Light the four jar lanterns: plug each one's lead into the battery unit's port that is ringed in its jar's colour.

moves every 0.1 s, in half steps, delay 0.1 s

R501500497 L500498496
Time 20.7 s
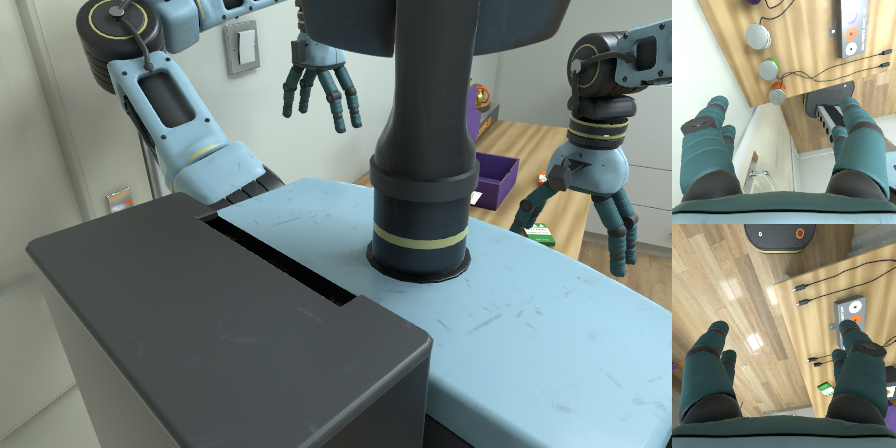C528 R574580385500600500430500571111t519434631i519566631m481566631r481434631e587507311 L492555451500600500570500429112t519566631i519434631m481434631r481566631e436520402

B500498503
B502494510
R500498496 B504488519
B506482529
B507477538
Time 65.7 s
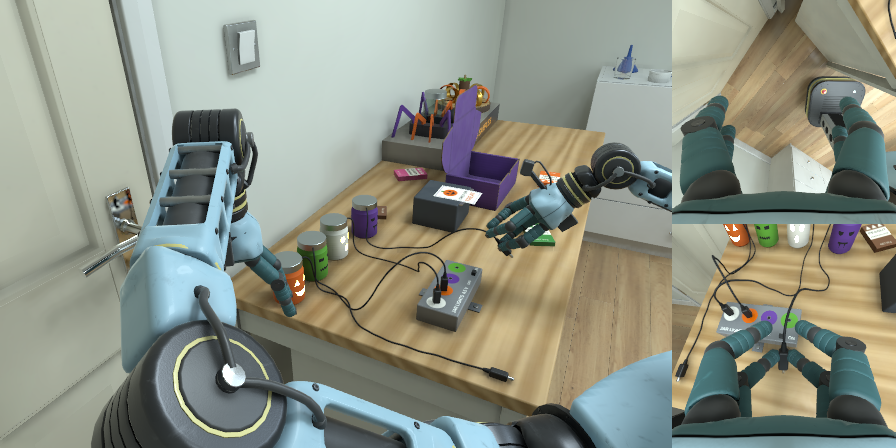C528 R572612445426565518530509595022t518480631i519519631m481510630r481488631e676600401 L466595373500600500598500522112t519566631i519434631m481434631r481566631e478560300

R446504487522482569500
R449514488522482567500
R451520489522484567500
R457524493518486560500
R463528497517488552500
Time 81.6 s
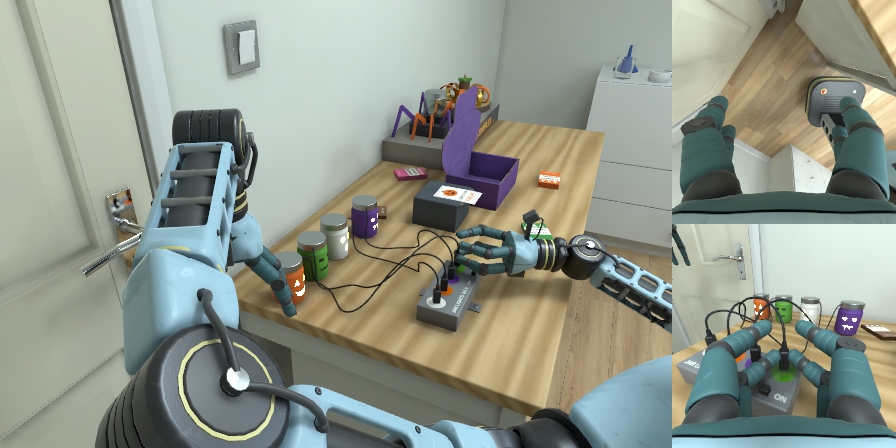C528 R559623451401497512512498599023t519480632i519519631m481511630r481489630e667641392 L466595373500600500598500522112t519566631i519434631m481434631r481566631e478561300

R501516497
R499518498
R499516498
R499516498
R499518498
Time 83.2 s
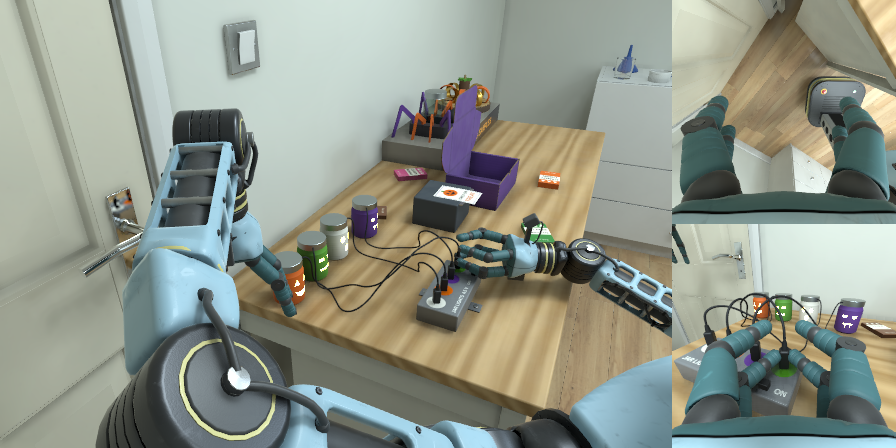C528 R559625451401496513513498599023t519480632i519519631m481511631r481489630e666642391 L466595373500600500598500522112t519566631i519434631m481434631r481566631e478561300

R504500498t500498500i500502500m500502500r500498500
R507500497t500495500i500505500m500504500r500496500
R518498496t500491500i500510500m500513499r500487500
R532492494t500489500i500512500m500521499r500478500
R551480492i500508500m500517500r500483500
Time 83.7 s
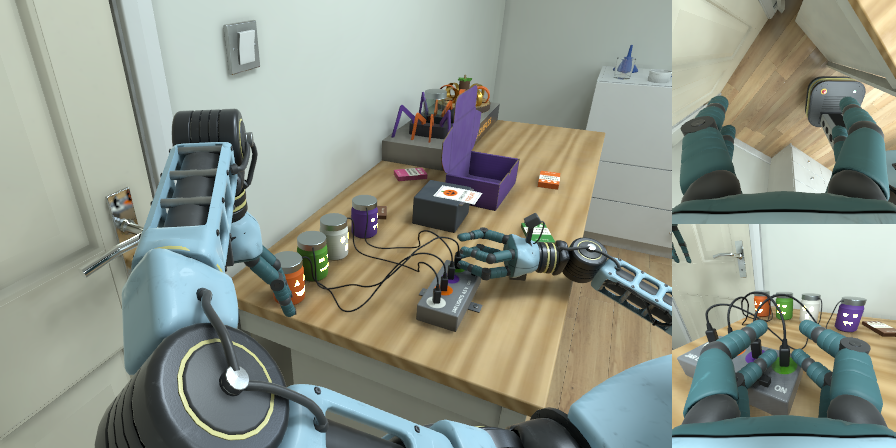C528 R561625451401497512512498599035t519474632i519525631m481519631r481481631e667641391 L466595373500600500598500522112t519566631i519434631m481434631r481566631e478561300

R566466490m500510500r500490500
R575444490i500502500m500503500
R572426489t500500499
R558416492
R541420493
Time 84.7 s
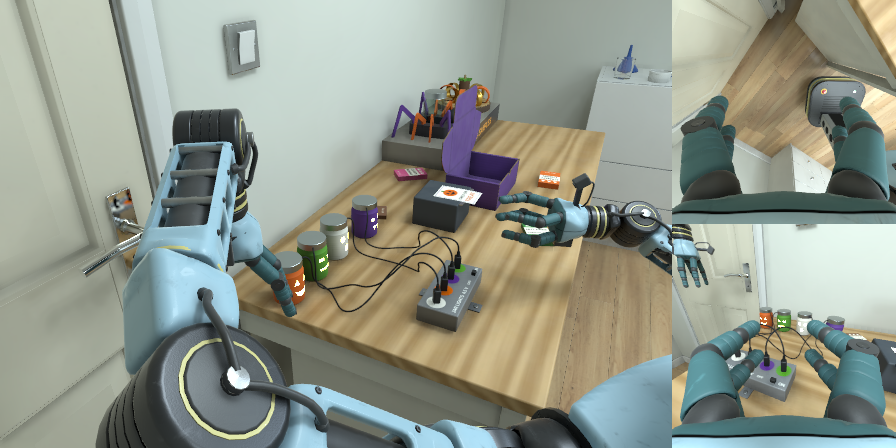C528 R577604449401497512512498599047t519468631i519532631m481532631r481468631e681632390 L466595373500600500598500522112t519566631i519434631m481434631r481566631e478561300

hold
hold
hold
hold
hold
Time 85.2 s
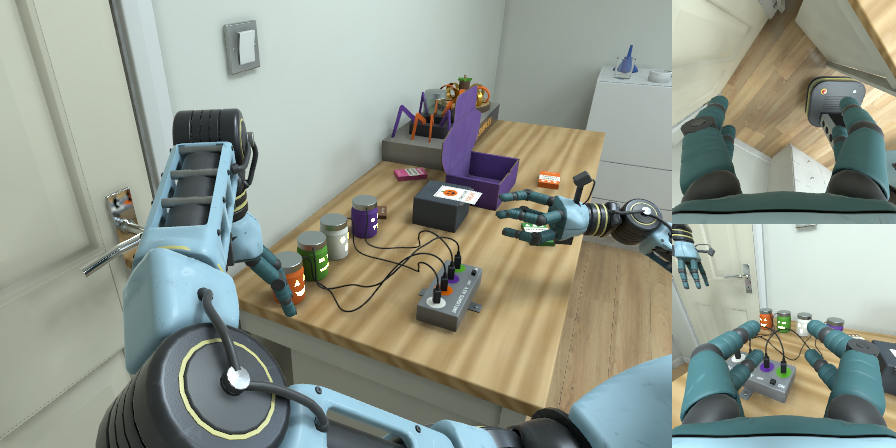C528 R577603449401497512512498599047t519468631i519532631m481532631r481468631e681632390 L466595373500600500598500522112t519566631i519434631m481434631r481566631e478561300

hold
hold
hold
hold
hold
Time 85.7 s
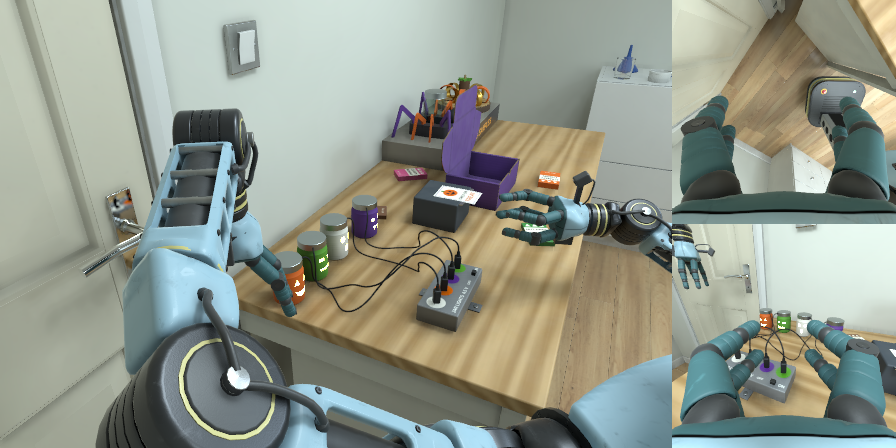C528 R577603449401497512512498599047t519468631i519532631m481532631r481468631e681632390 L466595373500600500598500522112t519566631i519434631m481434631r481566631e478561300

done
